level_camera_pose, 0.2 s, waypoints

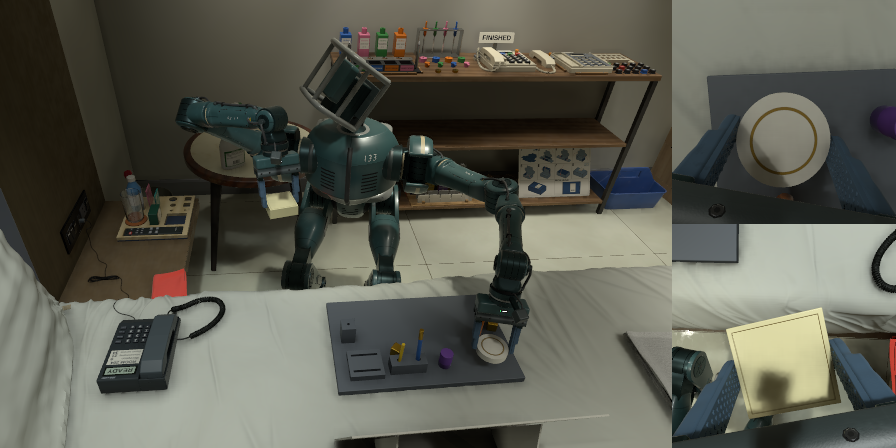R -117 713 1083, 9 96 -25, -93 -1 -36, 74. L 403 896 776, -4 97 -25, -99 0 15, 73. Base. Camera 1547, 2 59 81, 100 -4 0
R471678521509596475407499464074 L601724444496597475401500515073 B500500500

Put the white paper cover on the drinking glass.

R471678521509596475407499464072 L601722444496597475401500515072
